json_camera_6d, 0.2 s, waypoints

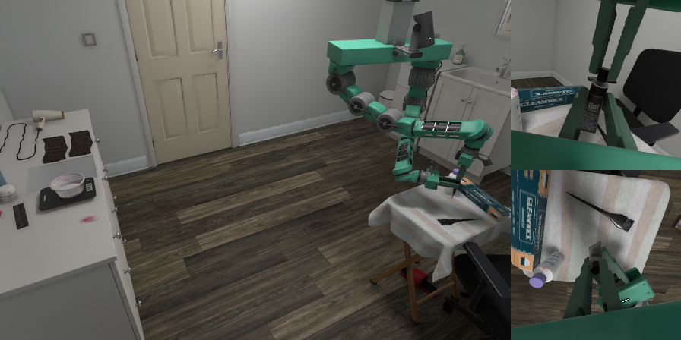R 938 40 1503, 0 84 54, -68 40 -61, 13. L 945 68 1519, 92 21 -33, -39 50 -77, 27. Base. Camera 1704, 0 -84 -55
{"right": {"position": [0.938, 0.040, 1.503], "rotation": [0.730, 0.372, -0.573, -0.683, 0.395, -0.614], "gripper": 0.013}, "left": {"position": [0.945, 0.068, 1.519], "rotation": [-0.002, -0.839, -0.544, -0.392, 0.501, -0.771], "gripper": 0.027}, "base": [0.000, 0.000, 0.000]}

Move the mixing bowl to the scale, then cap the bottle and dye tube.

{"right": {"position": [0.939, 0.039, 1.504], "rotation": [0.446, 0.491, -0.748, -0.895, 0.243, -0.374], "gripper": 0.008}, "left": {"position": [0.945, 0.068, 1.518], "rotation": [-0.004, -0.840, -0.543, -0.393, 0.500, -0.771], "gripper": 0.023}, "base": [0.000, 0.000, 0.000]}
